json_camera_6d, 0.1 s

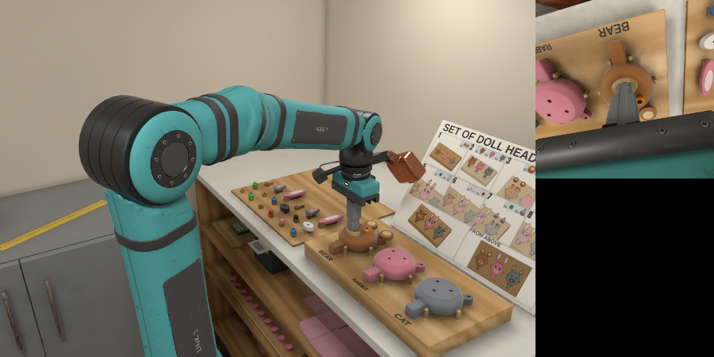R 194 103 1128, 3 91 41, -48 -35 81, 0. Base. Camera 666, -3 -91 -41
{"arm": {"position": [0.194, 0.103, 1.128], "rotation": [-0.879, 0.222, -0.423, -0.476, -0.348, 0.808], "gripper": 0.000}, "base": [0.000, 0.000, 0.000]}

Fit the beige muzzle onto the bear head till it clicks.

{"arm": {"position": [0.189, 0.086, 1.128], "rotation": [-0.879, 0.224, -0.422, -0.476, -0.347, 0.808], "gripper": 0.000}, "base": [0.000, 0.000, 0.000]}
